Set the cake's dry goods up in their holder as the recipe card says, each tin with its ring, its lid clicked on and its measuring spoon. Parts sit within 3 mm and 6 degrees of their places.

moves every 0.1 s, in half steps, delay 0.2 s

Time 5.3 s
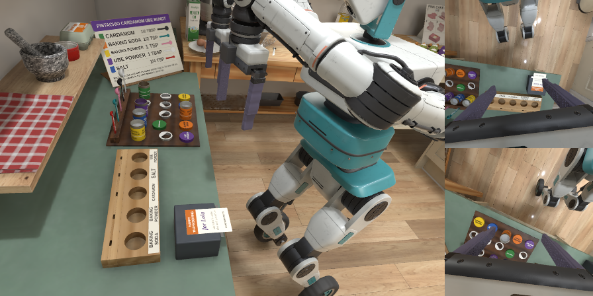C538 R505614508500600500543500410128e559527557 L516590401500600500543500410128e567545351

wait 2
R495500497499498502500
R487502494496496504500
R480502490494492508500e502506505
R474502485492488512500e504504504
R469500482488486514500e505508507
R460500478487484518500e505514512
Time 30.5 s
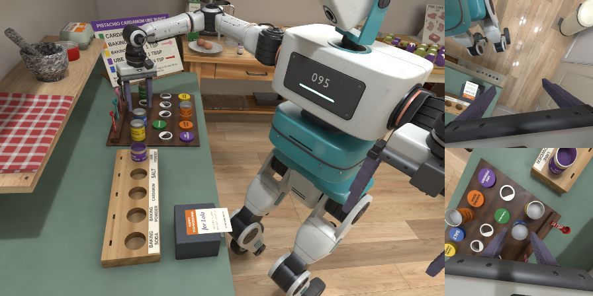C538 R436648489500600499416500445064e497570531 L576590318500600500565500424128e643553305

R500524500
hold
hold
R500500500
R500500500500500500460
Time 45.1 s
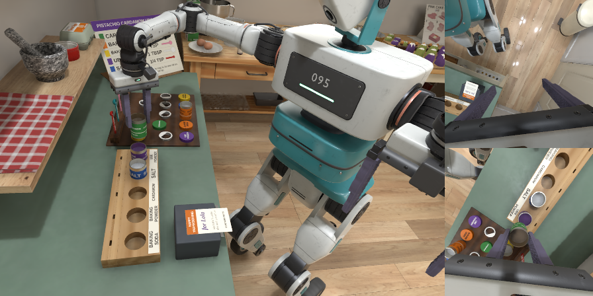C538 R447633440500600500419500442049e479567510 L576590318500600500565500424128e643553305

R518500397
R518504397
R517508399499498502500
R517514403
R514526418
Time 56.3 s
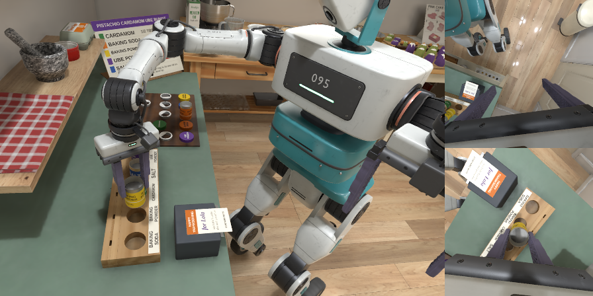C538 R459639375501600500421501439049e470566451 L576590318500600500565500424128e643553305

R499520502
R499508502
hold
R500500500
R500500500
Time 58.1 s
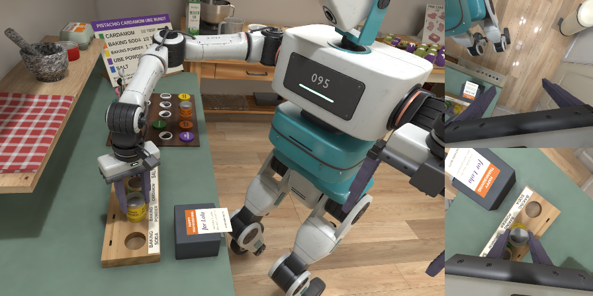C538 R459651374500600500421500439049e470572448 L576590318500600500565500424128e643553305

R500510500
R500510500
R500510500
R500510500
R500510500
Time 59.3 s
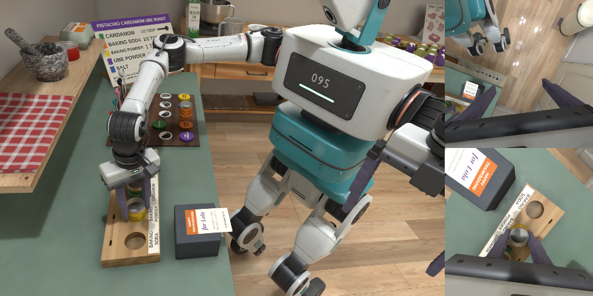C538 R459656374500600500421500439049e471575448 L576590318500600500565500424128e643553305

hold
hold
hold
hold
R500486500
R499470502
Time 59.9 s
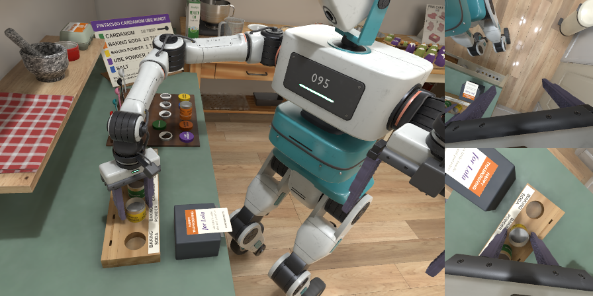C538 R459656374500600500421500438064e471575448 L576590318500600500565500424128e643553305

R500460509
R503458521
R508464551
R513474581
R515482599
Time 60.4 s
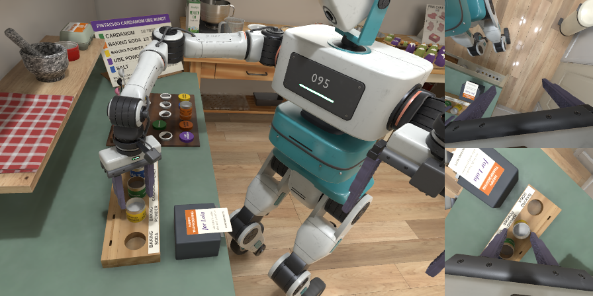C538 R460647378500600499421499438064e470571451 L576590318500600500565500424128e643553305

R514486606
R515488608501502498500
R515490608
R515490608
R515490608
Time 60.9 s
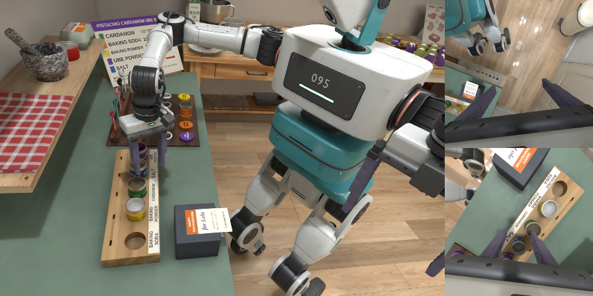C538 R464642406500600499421499439064e468568478 L576590318500600500565500424128e643553305

R515490608503502499500e537496599
R515492608e546498599
R515492608
R515492608
R515492608
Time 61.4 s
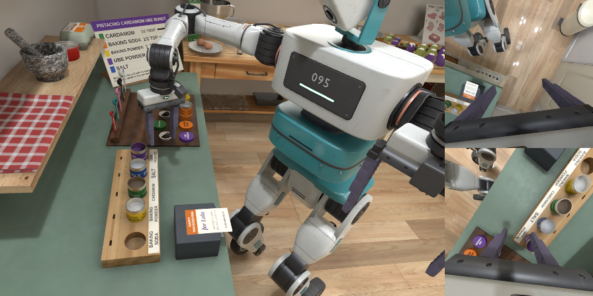C538 R468640435499600499420499440064e477568508 L576590318500600500565500424128e643553305

R515492608501502498500
R515492608
R516494606
R516496606e601522557
R515498608503502499500
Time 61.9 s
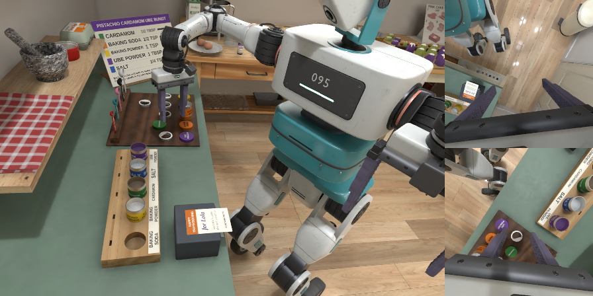C538 R472637465500600498420499440064e500571533 L576590318500600500565500424128e643553305

R515500608
R513502607
R513510603e593508520
R513516598e582512510
R512524580
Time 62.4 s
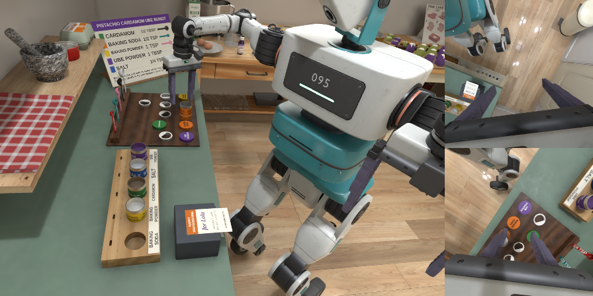C538 R476637495500600499419499441064e529575546 L576590318500600500565500424128e643553305

R508532555
R504530531
R501522512
R499512502
hold
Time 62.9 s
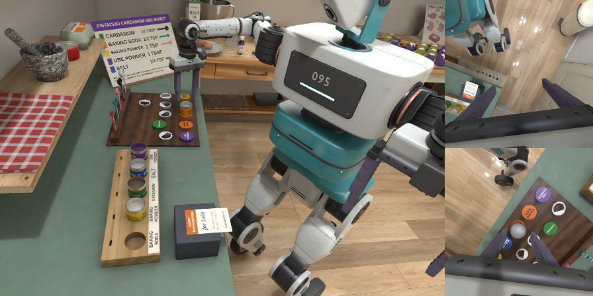C538 R478644511500600499419500441064e544576547 L576590318500600500565500424128e643553305

hold
hold
hold
R502514501
R502530501e500506500
R502542501e498510499
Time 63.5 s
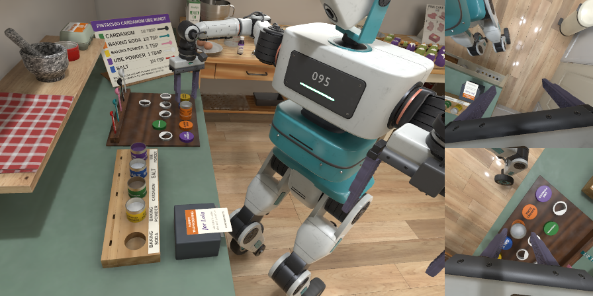C538 R478646511500600500419500441064e544576547 L576590318500600500565500424128e643553305

R500546500500500500489e498512499
R501538498e500506500
R500524500e500502500
R498510499
hold
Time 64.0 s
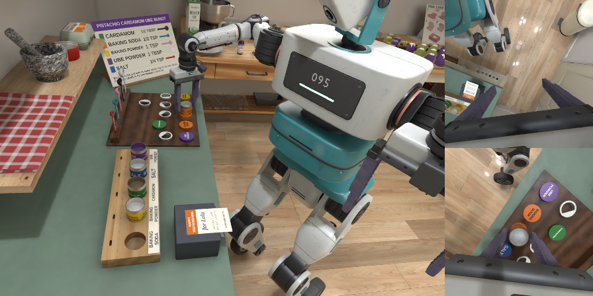C538 R479656511500600500419500441064e544578547 L576590318500600500565500424128e643553305

R500500500
R502500501500500500460
R500500500500500500460
R500500500500500500490
R500500500500502500490
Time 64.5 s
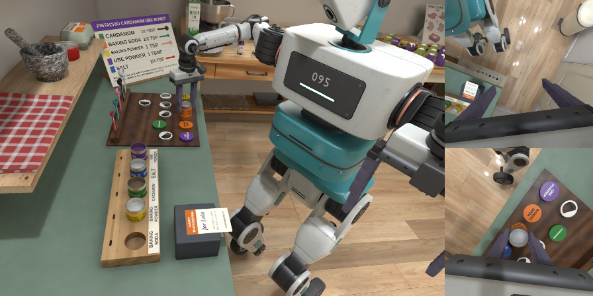C538 R478657511500600500419500441049e543578547 L576590318500600500565500424128e643553305

R500500500500500500490
R500500500500500500500
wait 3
R499486497
R498472490
R496462462
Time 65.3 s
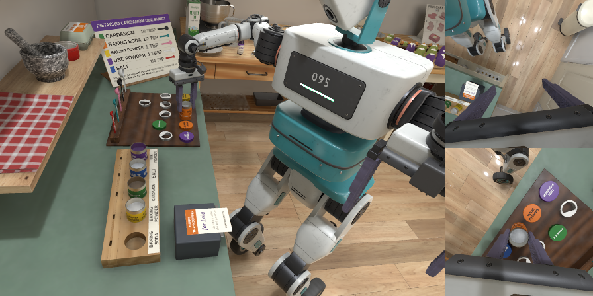C538 R478657511500600500419500442049e543578547 L576590318500600500565500424128e643553305

R493460434e456500498
R492464413e436504495
R491470402e419502488
R490476399500498500500
R489480396
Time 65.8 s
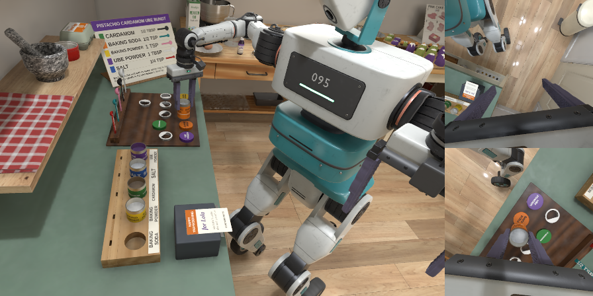C538 R477648498500600500419500442049e534577547 L576590318500600500565500424128e643553305

R490482394498498499500
R488482395
R489484396
R490486394497498501500
R490488394
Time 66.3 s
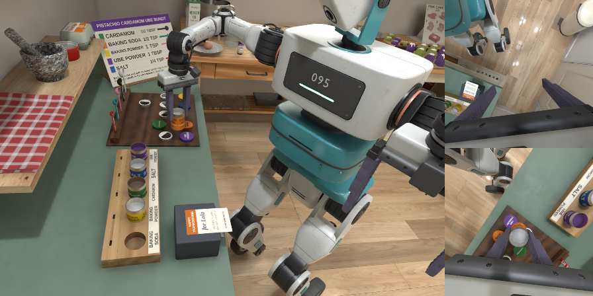C538 R474642469501600500420501440049e506573537 L576590318500600500565500424128e643553305

R488488394
R490488394
R489488396500498500500e435472402
R489488396
R488486395497498501500
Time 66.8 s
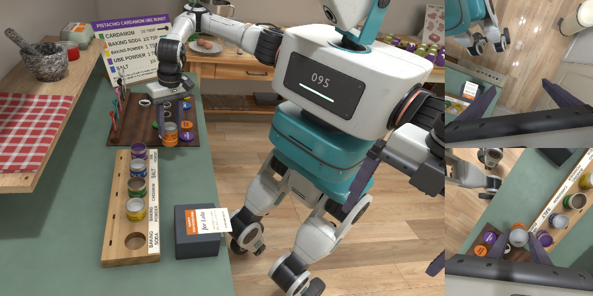C538 R472639440500600500420500440049e481567514 L576590318500600500565500424128e643553305

R488488394
R488488394
R490490394499498502500
R490490394
R489492396e496490400
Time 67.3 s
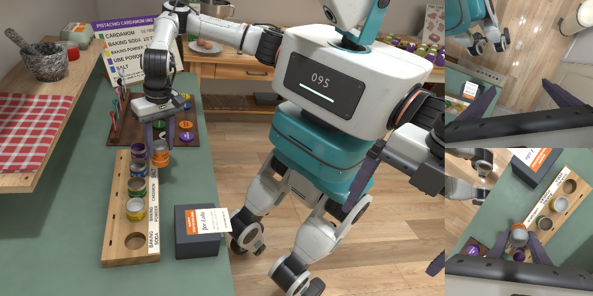C538 R469636411501600500421501439049e469562485 L576590318500600500565500424128e643553305

R488494395e505490397
R488496395497498501500
R488500395
R487506397499498502500
R488510400
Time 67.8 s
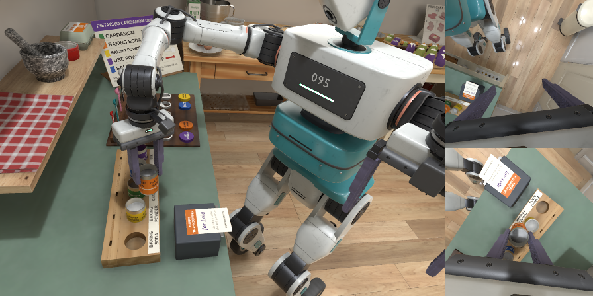C538 R466634381501600500422501438049e469560456 L576590318500600500565500424128e643553305

R489522414
R490532435
R493542465
R495542488
R496532498
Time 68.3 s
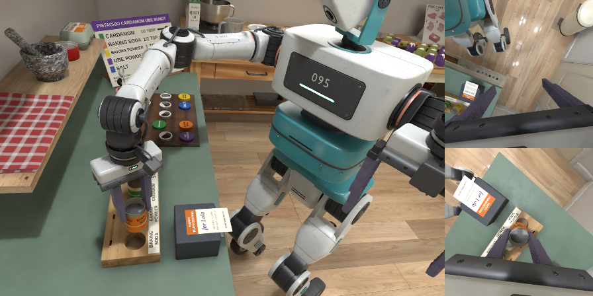C538 R464639356501600501422501437049e479565429 L576590318500600500565500424128e643553305

R498520499
hold
R499502502
hold
hold
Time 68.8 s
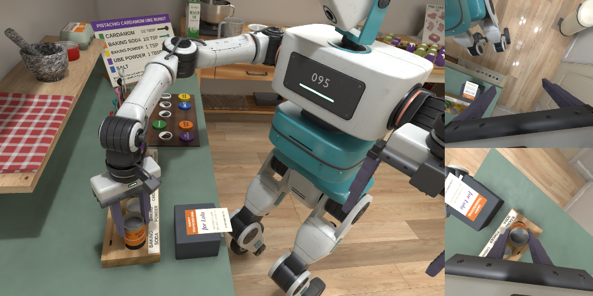C538 R464646355500600500422500437049e480569427 L576590318500600500565500424128e643553305

hold
R500502500
R499506502
R499510502
R499512502
R500512500
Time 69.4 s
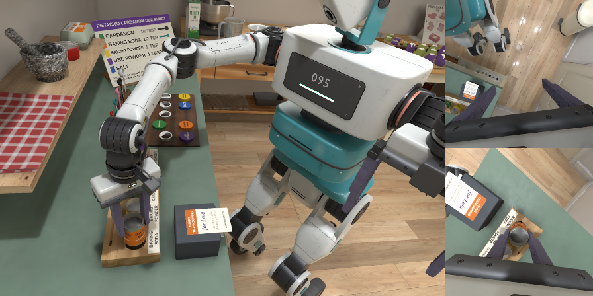C538 R463647355500600500422500437049e480570428 L576590318500600500565500424128e643553305

R500510500
R500510500
R500510500
R500510500
R500510500
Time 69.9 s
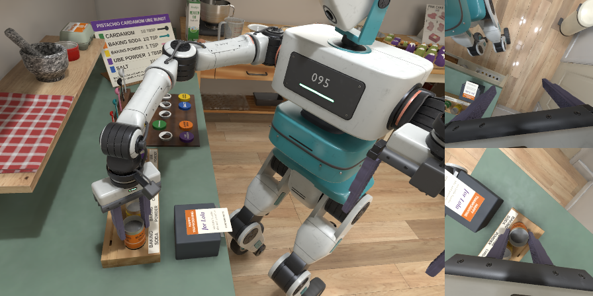C538 R463650355500600500422500437049e480571428 L576590318500600500565500424128e643553305

R500512500
R500512500
R500510500
R500510500
R500510500
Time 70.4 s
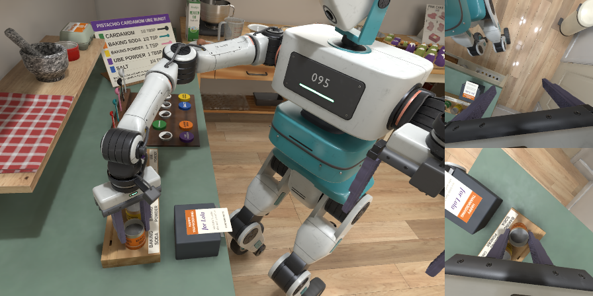C538 R463654355500600500422500437049e480573427 L576590318500600500565500424128e643553305

R500510500
R500508500
R500506500
hold
hold
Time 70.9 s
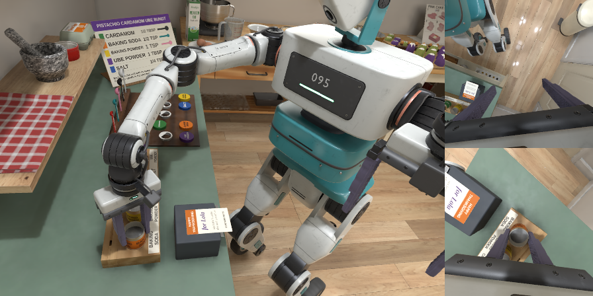C538 R463656355500600500422500437049e481575427 L576590318500600500565500424128e643553305

R500502500500500500515
hold
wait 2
R500498500
hold
hold
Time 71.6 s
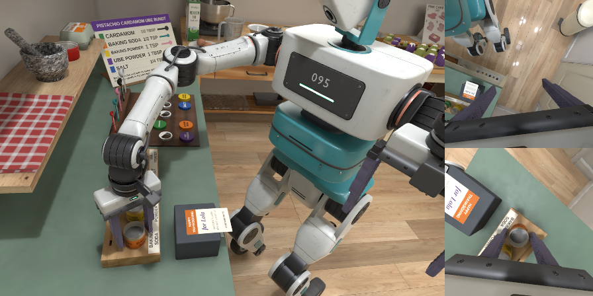C538 R463656355500600500422500437064e480575427 L576590318500600500565500424128e643553305

hold
R500486500
R499472502
R499456506
R501450516500500500497
R500456545
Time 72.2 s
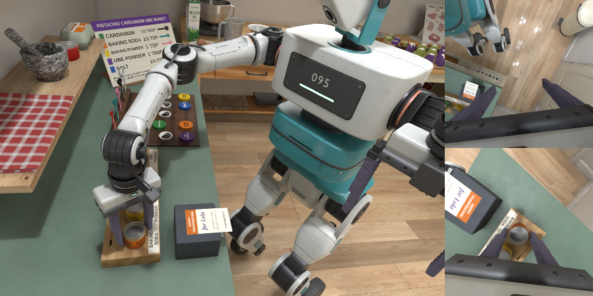C538 R463653355500600500422500437064e480573427 L576590318500600500565500424128e643553305

R500470576
R501484597
R502492604
R502496604
R501500606e485486602
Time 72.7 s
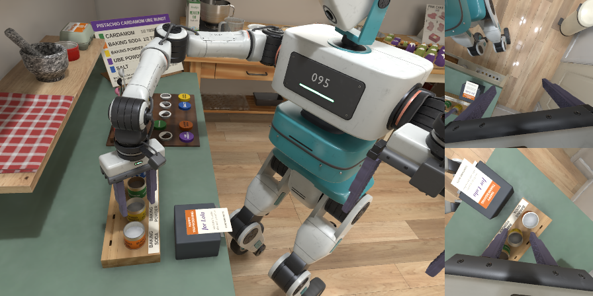C538 R463643370499600499422499437061e471566445 L576590318500600500565500424128e643553305

R501502606
R501504606
R501506606
R503508606
R501508606
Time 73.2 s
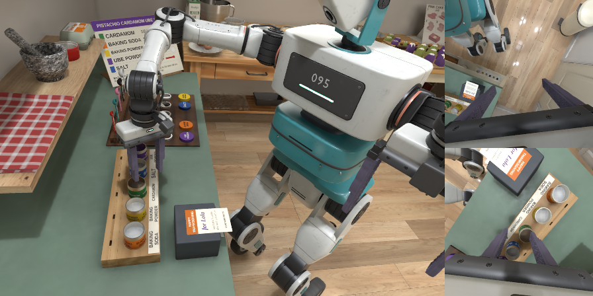C538 R463643399499600499422499437061e468564474 L576590318500600500565500424128e643553305

R502506604
R502506604
R500508603
R500510603
R500510603
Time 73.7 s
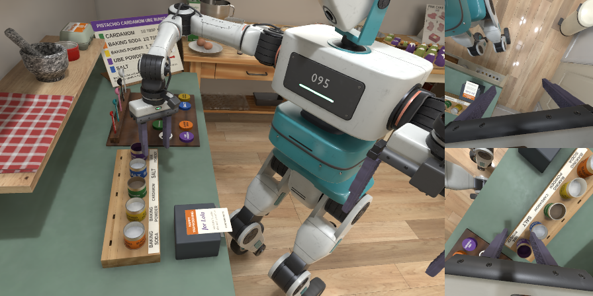C538 R464645428500600499422499437061e474566502 L576590318500600500565500424128e643553305

R502512604
R500518603
R501526597
R501534588
R500540567
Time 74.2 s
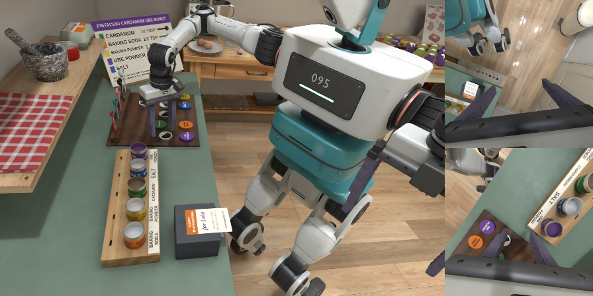C538 R463648457500600499422499437061e491571526 L576590318500600500565500424128e643553305

R500540545
R500532522
R498522508
R499512502
hold
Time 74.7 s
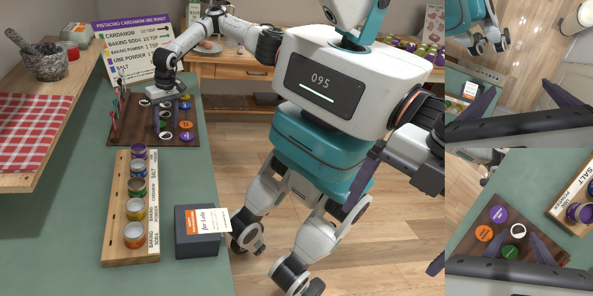C538 R463658473500600499422500437061e502572535 L576590318500600500565500424128e643553305

hold
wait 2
R501508498
R501516498
R500524500
R499526502500500500492
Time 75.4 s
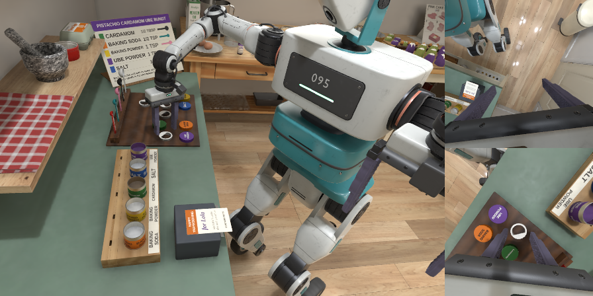C538 R464660473500600500422500437061e501572534 L576590318500600500565500424128e643553305

R500522500
R500514500
hold
hold
R500500500500502500460
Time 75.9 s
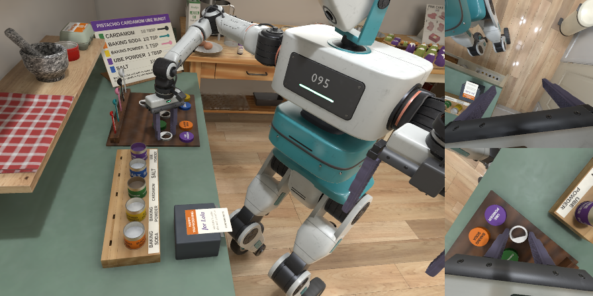C538 R463666473500600500422500437053e500572533 L576590318500600500565500424128e643553305

R500500500500500500460
R500500500500500500490
R500500500500500500490
R502500501500500500490
hold
R500500500
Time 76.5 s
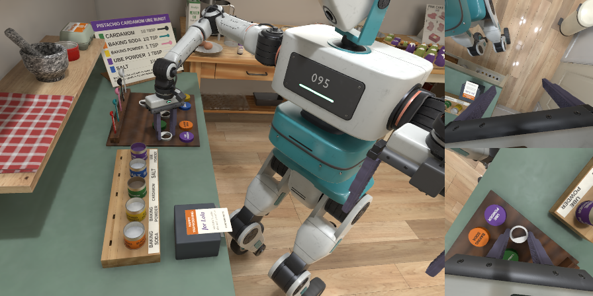C538 R463666473500600500422500437049e500572533 L576590318500600500565500424128e643553305

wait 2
R501486498
R500470491
R501454467
R501446440
R500448420
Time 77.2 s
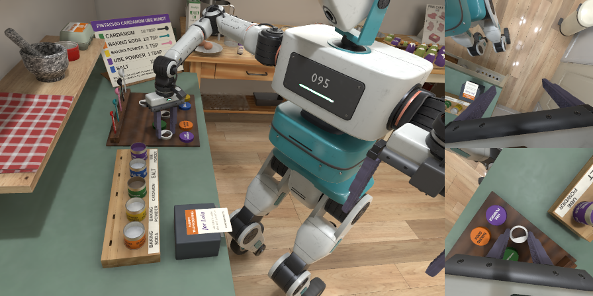C538 R464663472500600500422500437049e500571534 L576590318500600500565500424128e643553305

R502454407
R503460401e435484434 Le500500500
R503464401
R501464400
R504468399
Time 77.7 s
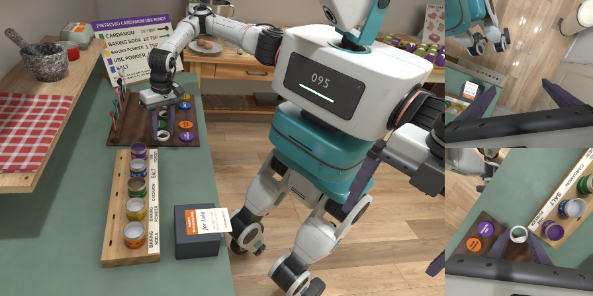C538 R464649450500600500422500437049e486570521 L576590318500600500565500424128e643553305

R502470398
R502472398e462476411
R498478396e468476403
R496482395
R496484395
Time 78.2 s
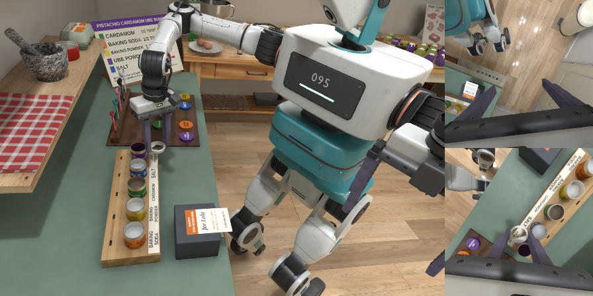C538 R465640422500600500422501438049e472564496 L576590318500600500565500424128e643553305

R496486395
R496486395
R496486395
R496488395
R496492395
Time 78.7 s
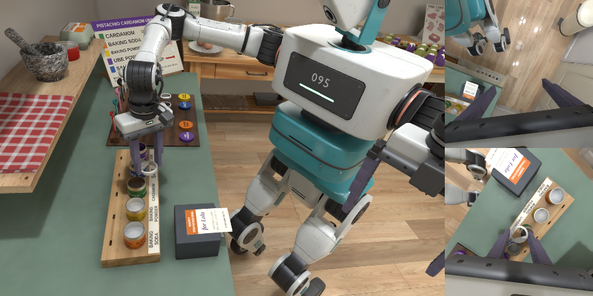C538 R464636393501600501422501438049e468561467 L576590318500600500565500424128e643553305

R496496397
R496504402
R496516415
R495528435
R496538464
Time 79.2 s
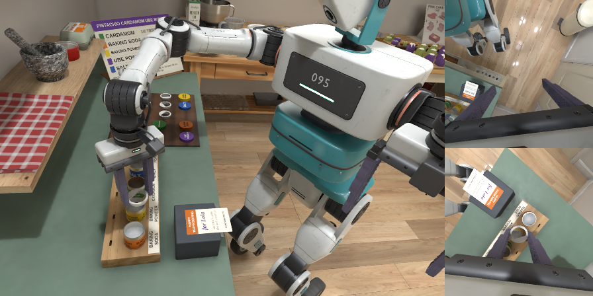C538 R464634364501600501422501438049e474562438 L576590318500600500565500424128e643553305

R495542488
R496534498
R498520499
R500510500
hold
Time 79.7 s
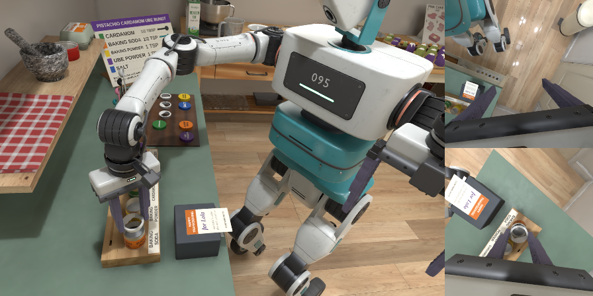C538 R463643355500600500422500438049e480568428 L576590318500600500565500424128e643553305

hold
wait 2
R499502502
R499506502
R499510502
R499512502
